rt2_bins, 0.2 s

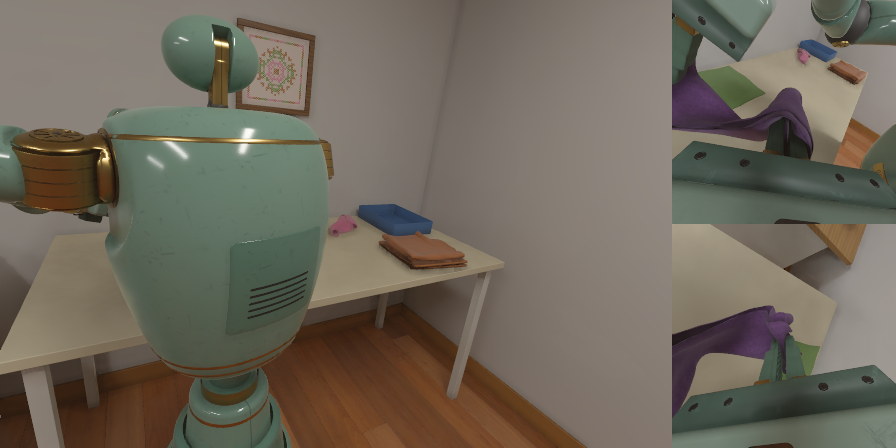R 525 86 293, 47 17 -87, 82 29 50, 7. L 384 66 266, 26 -89 -37, -96 -29 2, 4. Base. Camera -566 320 564, 64 -70 -31, -71 -70 11

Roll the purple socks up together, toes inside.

0 128 128 126 128 128 128 245 128 128 126 136 103 116 255 128 128 128
